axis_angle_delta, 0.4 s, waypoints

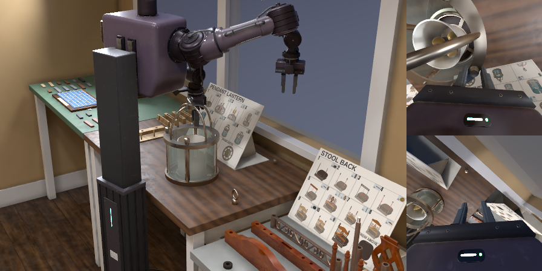R 500 -333 367, 0 0 -100, 45 -89 0, 32. L 306 -2 200, 0 0 -100, 56 83 0, 30. Base. Camera -1202 -1419 990, 68 62 -38, 67 -74 0

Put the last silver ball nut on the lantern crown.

right position: -0.1 -0.1 -0.1; rotation: -0.66 -0.03 -0.75 0.1
left position: 0.0 0.0 0.0; rotation: 0.01 0.00 -1.00 17.5; gripper: 1.2
base: 0.0 0.0 0.1
